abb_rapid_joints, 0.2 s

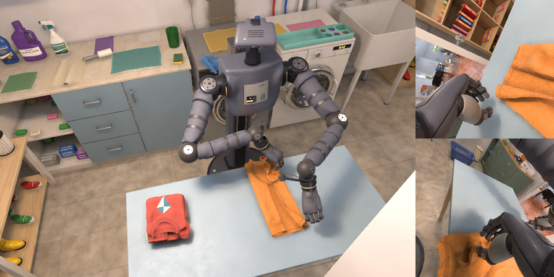R joints 66 34 -88 129 43 -66 44, 374 8 74, -1 -1 -100, 58 82 -1, 22, tips 15 28 124, 21 65 125, 4 65 125, -13 65 122, -28 67 109. L joints 71 16 -80 75 35 -67 33, 679 49 71, 15 29 -95, -90 43 -1, 19, tips 15 -31 124, 21 -65 125, 4 -65 125, -13 -65 122, -28 -67 110. Torso joints 671. Base. Camera 1121 -456 1237, -65 13 -75, 26 96 -6
T_ROB_R: MoveAbsJ [66.3,34.2,-87.8,129.4,43.5,-66.2,43.9], vmax, fine, tool0;
T_ROB_R: g_MoveTo 21.8;
T_ROB_R: Set_thumb [15.1,28.3,124.1];
T_ROB_R: Set_index [21.0,64.9,125.3];
T_ROB_R: Set_middle [4.1,65.2,125.4];
T_ROB_R: Set_ring [-12.8,65.5,121.7];
T_ROB_R: Set_little [-27.8,67.4,109.5];
T_ROB_L: MoveAbsJ [71.2,16.3,-80.4,74.5,35.5,-66.8,33.2], vmax, fine, tool0;
T_ROB_L: g_MoveTo 19.2;
T_ROB_L: Set_thumb [14.9,-30.6,124.0];
T_ROB_L: Set_index [20.7,-64.9,125.1];
T_ROB_L: Set_middle [4.0,-64.7,125.2];
T_ROB_L: Set_ring [-12.6,-65.5,121.5];
T_ROB_L: Set_little [-27.6,-67.3,109.6];
Set_torso [671.1];
Set_base [0.0,0.0,0.0];

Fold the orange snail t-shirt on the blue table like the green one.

T_ROB_R: MoveAbsJ [67.0,31.9,-87.9,127.9,44.9,-66.7,42.8], vmax, fine, tool0;
T_ROB_R: g_MoveTo 17.4;
T_ROB_R: Set_thumb [15.3,31.2,123.7];
T_ROB_R: Set_index [21.0,62.8,125.2];
T_ROB_R: Set_middle [4.1,63.9,124.9];
T_ROB_R: Set_ring [-12.8,63.8,121.7];
T_ROB_R: Set_little [-27.8,65.7,109.5];
T_ROB_L: MoveAbsJ [70.5,20.9,-78.9,76.8,42.2,-60.3,26.1], vmax, fine, tool0;
T_ROB_L: g_MoveTo 17.2;
T_ROB_L: Set_thumb [15.0,-31.7,124.5];
T_ROB_L: Set_index [20.7,-63.5,125.1];
T_ROB_L: Set_middle [4.1,-63.3,125.2];
T_ROB_L: Set_ring [-12.6,-63.5,121.5];
T_ROB_L: Set_little [-27.6,-65.9,109.6];
